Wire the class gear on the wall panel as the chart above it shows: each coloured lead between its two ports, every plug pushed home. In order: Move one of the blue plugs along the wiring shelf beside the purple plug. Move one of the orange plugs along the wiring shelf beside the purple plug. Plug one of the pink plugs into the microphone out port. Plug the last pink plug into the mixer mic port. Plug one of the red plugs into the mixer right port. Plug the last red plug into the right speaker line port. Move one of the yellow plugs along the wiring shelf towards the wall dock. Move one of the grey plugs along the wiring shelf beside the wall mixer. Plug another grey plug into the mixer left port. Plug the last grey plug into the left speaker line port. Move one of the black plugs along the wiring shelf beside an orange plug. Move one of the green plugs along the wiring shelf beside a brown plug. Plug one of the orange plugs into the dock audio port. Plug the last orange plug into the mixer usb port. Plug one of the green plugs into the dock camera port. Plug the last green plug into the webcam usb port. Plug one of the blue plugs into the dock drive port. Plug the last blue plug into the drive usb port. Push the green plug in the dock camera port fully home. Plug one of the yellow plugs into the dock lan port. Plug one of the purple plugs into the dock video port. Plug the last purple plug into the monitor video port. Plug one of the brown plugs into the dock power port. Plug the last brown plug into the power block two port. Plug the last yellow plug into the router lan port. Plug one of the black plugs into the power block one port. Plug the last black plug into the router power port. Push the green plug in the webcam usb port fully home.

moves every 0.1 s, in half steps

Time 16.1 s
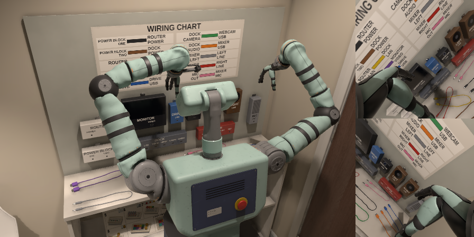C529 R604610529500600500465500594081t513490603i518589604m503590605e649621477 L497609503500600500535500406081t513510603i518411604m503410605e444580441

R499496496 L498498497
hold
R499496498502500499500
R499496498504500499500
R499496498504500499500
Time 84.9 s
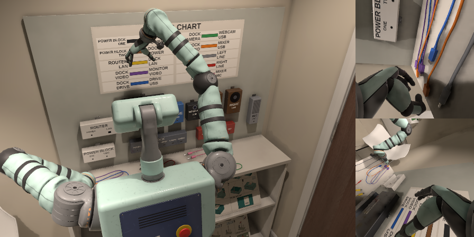C529 R464580515513585551402519494081t513490603i518589604m503590605e528587473 L377725472444582489534510406014t514479591i514442592m506463562e364639424

L502418499e493442476
L502402499
L502394499498502501500
L502392499498508501500
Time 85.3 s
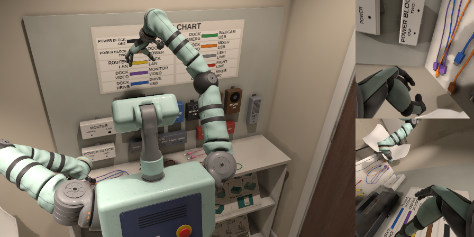C529 R464580515513585552402519494081t513490603i518589604m503590605e528587473 L377702472444582490532510406014t514479591i514442592m506463562e362626416

L503390498501514502500
L502392496501520502500
L501392497498524501500e495458426
L501392497498526501500
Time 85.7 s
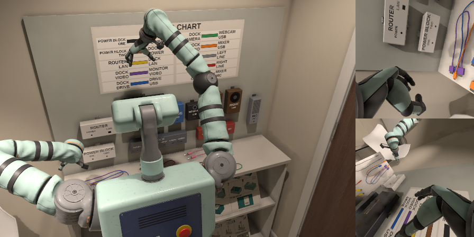C529 R464580515513585551402519494081t513490603i518589604m503590605e528587473 L377678472443582499516510402014t514479591i514442592m506463562e360616400

L502392496500526500500
L502390496500526500500
L502416496500520500500
L502460499
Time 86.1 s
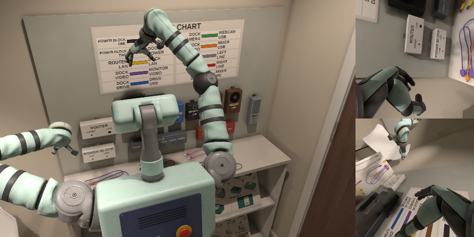C529 R464580515513585552402518494081t513490603i518589604m503590605e528587473 L377659471444582509499510401014t514479591i514442592m506463562e359613385

L501490502501502502500
hold
hold
B500498499
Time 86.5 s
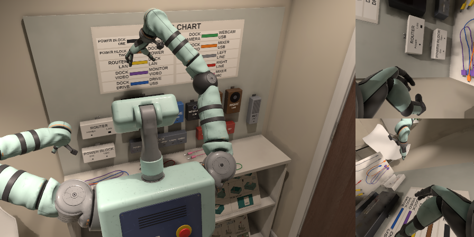C529 R464580516513585551402519494081t513490603i518589604m503590605e528587473 L377659472444582509499511401014t514479591i514442592m506463562e359613384

B502492496
B503483491
L509494503498500501500 B505474486
B506466482
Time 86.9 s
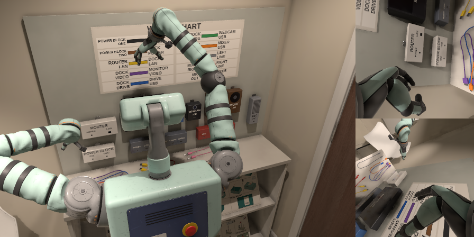C529 R476580520515585551402519497081t513490603i518589604m503590605e537587476 L387659480444582511496510401014t514479591i514442592m506463562e365613392

B508459478
B509452474
B509446471
B510441468
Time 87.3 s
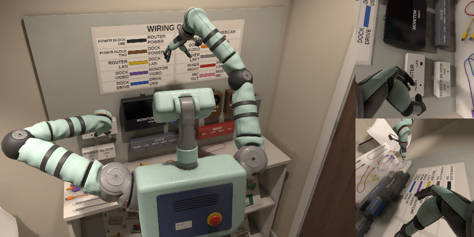C529 R503580531518585550402519504081t513490603i518589604m503590605e562587482 L411659496445582515489510401014t514479591i514442592m506463562e385613411

B511436466
B511433465
B511433464
B511433464
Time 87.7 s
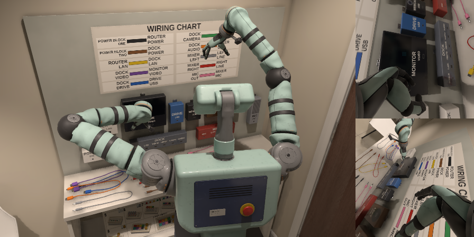C529 R545580542523585548403518515081t513490603i518589604m503590605e599587487 L451659518447582521478510403014t514479591i514442592m506463562e414613436

B511433465
B510436466
B510439467
B510443469
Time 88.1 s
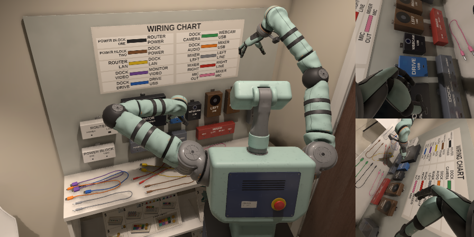C529 R592580549529585545405518526081t513490603i518589604m503590605e634587488 L495659536449582527467510406014t514479591i514442592m506463562e446613457

B509449473
B507456477
B506463480
B505471484
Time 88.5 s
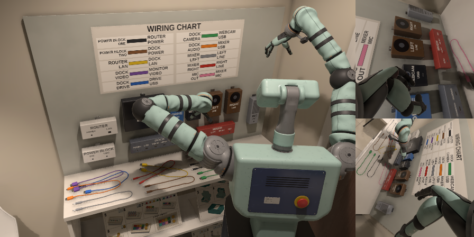C529 R621580550531585543407518532081t513490603i518589604m503590605e660587487 L523658544451582530460510409014t514479591i514442592m506463562e469613469

B504480489
B503488494
hold
hold
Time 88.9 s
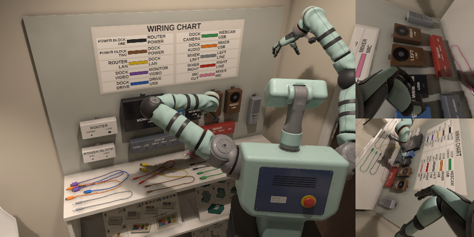C529 R627580551532585542408518534081t513490603i518589604m503590605e667587486 L529659546452582531459510409014t514479591i514442592m506463562e477613473

hold
hold
hold
hold
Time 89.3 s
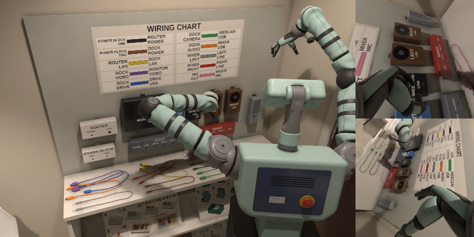C529 R626580551533585542408519534081t513490603i518589604m503590605e667587486 L528659546452582531459510409014t514479591i514442592m506463562e477613473

hold
hold
hold
hold
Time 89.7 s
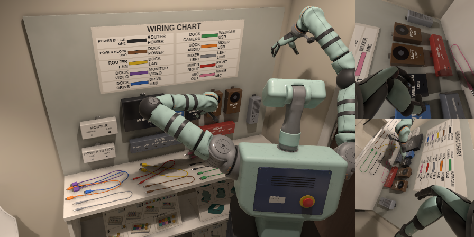C529 R626580551533585542408519534081t513490603i518589604m503590605e667587486 L528659546452582531459510409014t514479591i514442592m506463562e476613473

L504496488494488492500t500499500i500501500
L505494479486476483500t500496499i500503499m500500499
L506494477484474480500t500499500i500501500m499500500
L504500478485472481500t501496499i501503499m500500499
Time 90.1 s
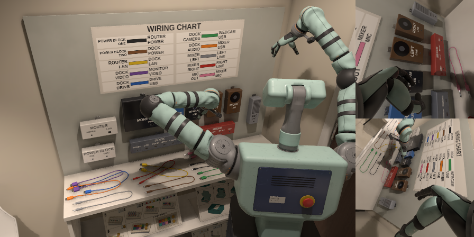C529 R626580551532585542408519534081t513490603i518589604m503590605e667587486 L529659542459590515475505403011t514477590i514444591m505463562e477612474

L500518483487470485500t500501500i500500501m500500501
L500542490491470487500
L499572503494470492500
L496592512498472497500
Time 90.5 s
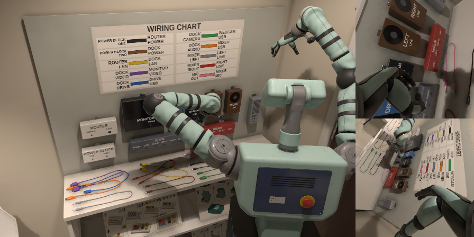C529 R626580551533585542408519534081t513490603i518589604m503590605e667587486 L529672541465594500499500400012t514478590i514444592m505463563e480611479

L496602515500474500500e531512559
L496602512500474500500e536518563
L495600513500476500500
L494600516503478501500
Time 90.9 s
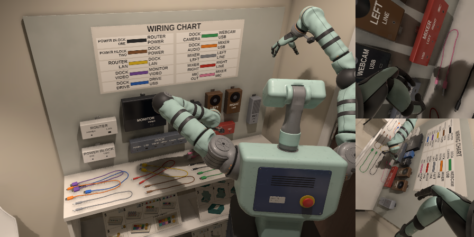C529 R626580551532585542408519534081t513490603i518589604m503590605e667587486 L527695544465593493518499402012t514478590i514444592m505463563e487616492

L493600522503486501500
L491596526500494500500
L491586526
L493568522
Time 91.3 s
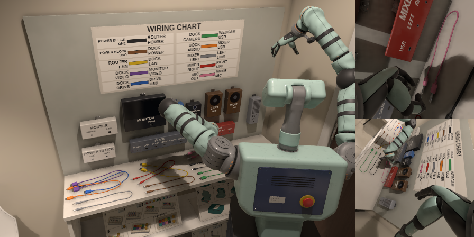C529 R626580551532585542408519534081t513490603i518589604m503590605e667587486 L525716550465593491524499403012t514478590i514444592m505463563e493627502

L497536509
L499508503
L502498499
hold
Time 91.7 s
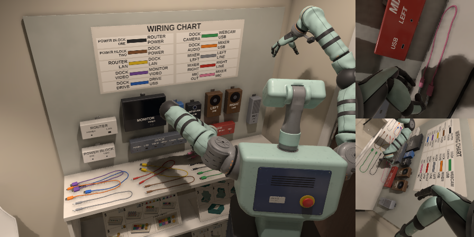C529 R626580551532585542408519534081t513490603i518589604m503590605e667587486 L525719551465593492523500403012t514478590i514444592m505463563e494631504

hold
hold
L500516500502498499500
L499534503501494502500e521518520
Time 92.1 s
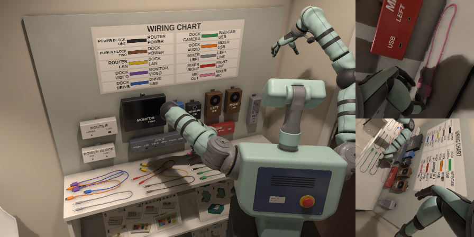C529 R626580551532585542408519534081t513490603i518589604m503590605e667587486 L525723551466594491524500403012t514478590i514444592m505463563e494632504

L498536501
L502528499500498500500
L503522498
L502516499
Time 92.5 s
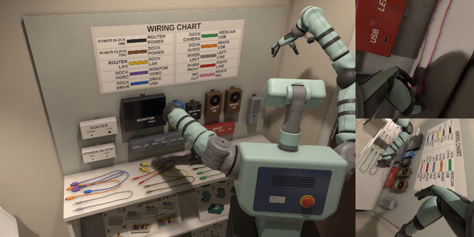C529 R626580551532585542408519534081t513490603i518589604m503590605e667587486 L525729552465593491526500403012t514478590i514444592m505463563e497636507

L499512498
L501508497
hold
hold
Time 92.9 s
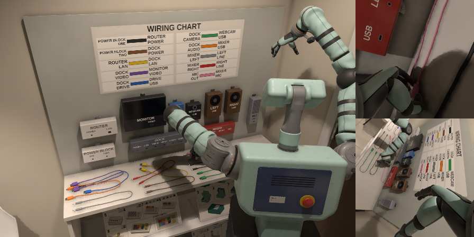C529 R626580551532585542408519534081t513490603i518589604m503590605e667587486 L525731552465593491526500403012t514478590i514444592m505463563e498638508

hold
Lt501495500i501506499
hold
hold
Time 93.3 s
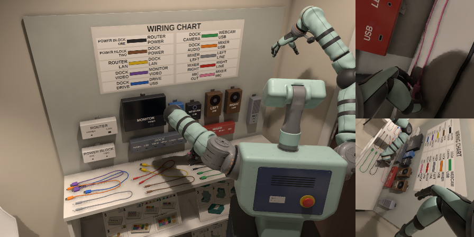C529 R626580551532585542408519534081t513490603i518589604m503590605e667587486 L525731552466593491526500403007t515475590i515448591m505463563e498638508

Li500505500
Lt500502500i500501500m500500499
Lt500500499i500503499m500500498
L501498497t500498498m500500497
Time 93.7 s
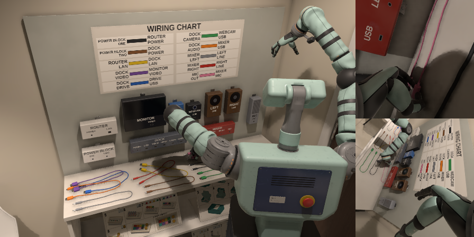C529 R626580551532585542408519534081t513490603i518589604m503590605e667587486 L525731552466593491526500403006t515475590i515450591m506463562e498638508

Lt500496498i500503498
Lt500496499m500500497
Li500503499
Lm500500497
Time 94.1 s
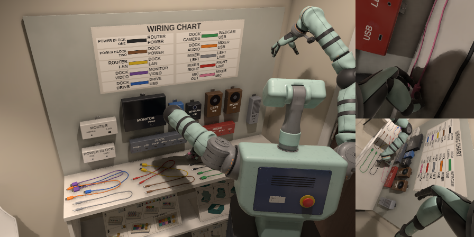C529 R626580551532585542408519534081t513490603i518589604m503590605e667587486 L525731552466593491526500403005t514474590i515451591m506463559e498638508

L502494499t501494498i501505498
L502484496t501488495i502511495m500500497
L503474493t502482490i503516490
L503462493m500500498
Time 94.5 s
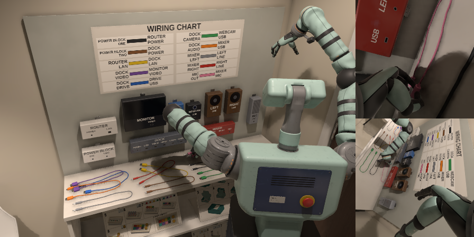C529 R626580551532585542408519534081t513490603i518589604m503590605e667587486 L525728551466593491526500403004t514473590i516452591m506463555e497636507

L503448491t503480489i504517489m500500498
L508428483
L510414476m500499498
Re495502503 L511404473i504517488e488442472
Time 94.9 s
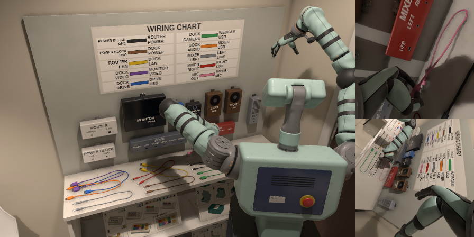C529 R626580551532585542408519534081t513490603i518589604m503590605e667587486 L526714548466594491526500403003t514472590i515452592m506463554e493628503

L515398473500502500500
L522396480500510500500
L530396487498516501500
L536398492498520501500
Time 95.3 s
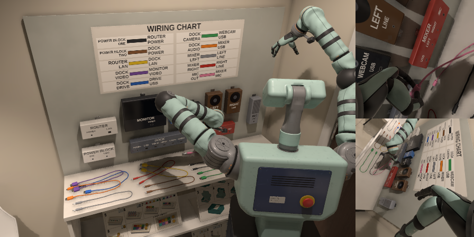C529 R626580551532585542408519534081t513490603i518589604m503590605e667587486 L532690544465594495517501401003t514472590i515452592m506462553e490616495

L540398494499524503500
L540400494499524503500
L540400494500524500500
L540400494500526500500
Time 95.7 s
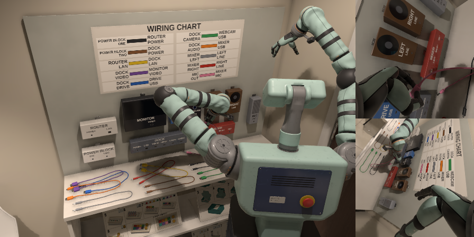C529 R626580551532585542408519534081t513490603i518589604m503590605e667587486 L540668543464593502498501400003t514472590i515452592m506462553e489608489

L535410495500522500500
L520446498500512500500
L506482498
hold
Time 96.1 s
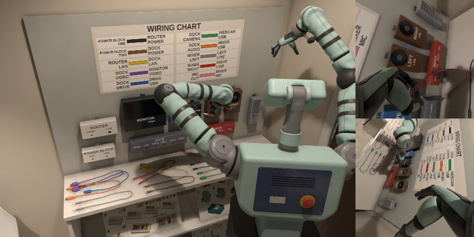C529 R626580551532585542408518534081t513490603i518589604m503590605e667587486 L544659543464593504489501401003t514472590i515452592m506462553e490605487

hold
L501496497500500500500
hold
hold
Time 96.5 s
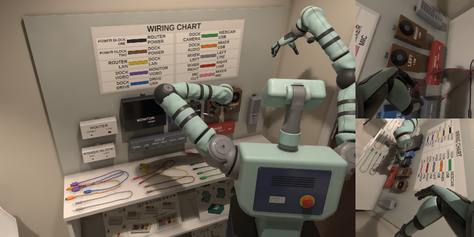C529 R626580551532585542408519534081t513490603i518589604m503590605e667587486 L544659543464593504489501401003t514472590i515452592m506462553e490605486

hold
hold
hold
hold
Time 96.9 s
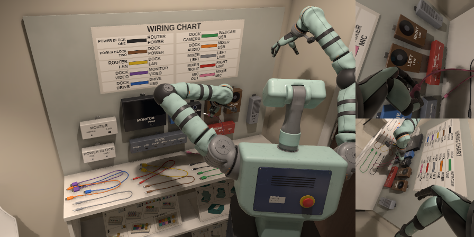C529 R626580551532585542408519534081t513490603i518589604m503590605e667587486 L544659543464593504490501401003t514472590i515452592m506462553e490605486

hold
hold
hold
hold
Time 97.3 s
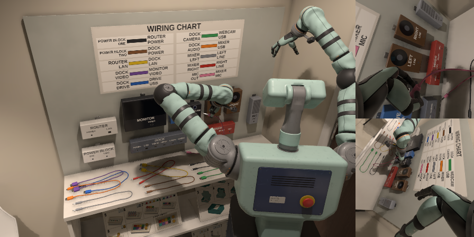C529 R626580551532585542408519534081t513490603i518589604m503590605e667587486 L544659543464593504489501401003t514472590i515452592m506462553e490605486

hold
L519488496503512508500e516490509
L537478497507524517500e526480513
L544474497509530520500
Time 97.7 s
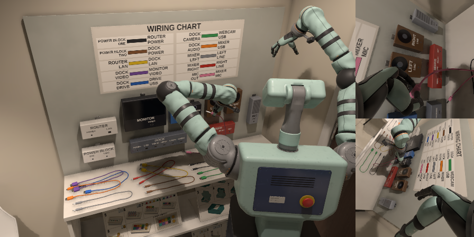C529 R626580551533585542408519534081t513490603i518589604m503590605e667587486 L548656543458590512478503403003t514472590i515452592m506462553e493602488

L543474495508530519500
L541474496508528519500
L541474496508528519500
L541474496508530519500
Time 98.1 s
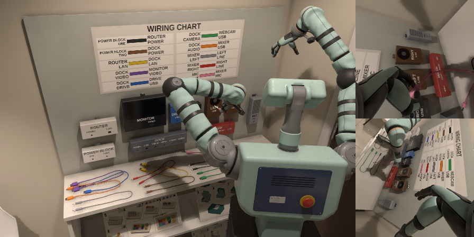C529 R626580551532585542408519534081t513490603i518589604m503590605e667587486 L557650543449582528456503410003t514472590i515452592m506462553e498599490

L543474495508530519500
L545474495508530519500
L550472499509530516500
L560470502509532513500
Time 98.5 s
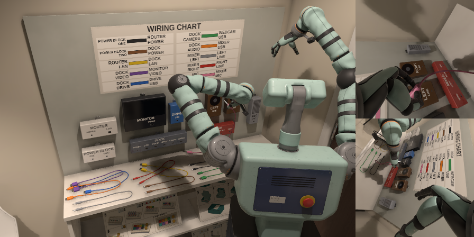C529 R626580551532585542408519534081t513490603i518589604m503590605e667587486 L566645544447573542439501421003t514472590i515452592m506462553e504597493

L568470504510534510500
L576468508508534509500
L583466511508534504500
L588466512508536504500
